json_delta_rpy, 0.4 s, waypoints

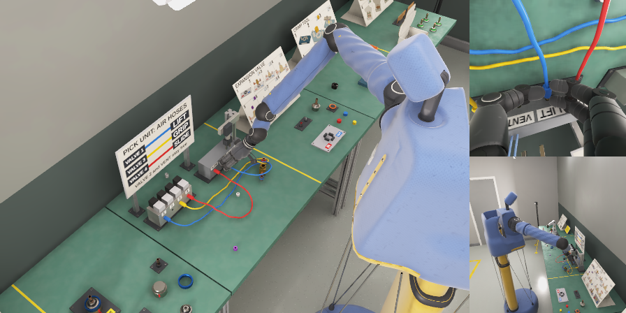R 723 -422 47, 51 3 -86, 43 86 28, 6, tips 0 -16 160, 15 12 160, -15 13 161. Camera 312 1094 1699, 17 -68 -71, -97 -24 0

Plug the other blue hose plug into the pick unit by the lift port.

{"arm": {"position": {"x": 4.3, "y": -1.1, "z": -3.7}, "grip": 0.00, "thumb": {"thumb_x": 0.0, "thumb_y": 14.0, "thumb_z": -10.0}, "index": {"index_x": 0.0, "index_y": -9.0, "index_z": -6.0}, "middle": {"middle_x": 0.0, "middle_y": -12.0, "middle_z": -7.0}}}
